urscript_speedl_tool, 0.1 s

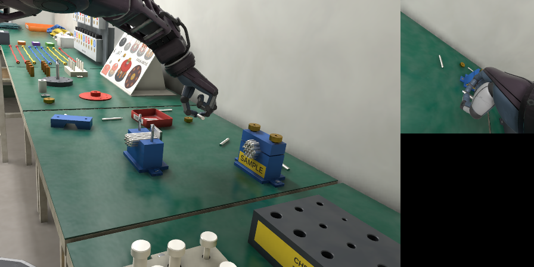R 21 215 732, 1 100 -3, 98 0 22, 0, tips 14 31 89, 16 46 91, 6 38 53, -8 34 48, -18 34 43. Base. Camera 312, 4 32 95, 99 -11 0

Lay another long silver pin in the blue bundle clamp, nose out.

speedl(in_tool([0.000, -0.098, -0.031, -0.14, -0.18, -1.49]), a=5)
rq_move(255)
set_thumb([0.000, 0.000, 0.000])
set_index([0.000, 0.000, 0.000])
set_middle([0.000, 0.000, 0.000])
set_ring([0.000, 0.000, 0.000])
set_little([0.000, 0.000, 0.000])
set_base([0.000, 0.000, 0.00])
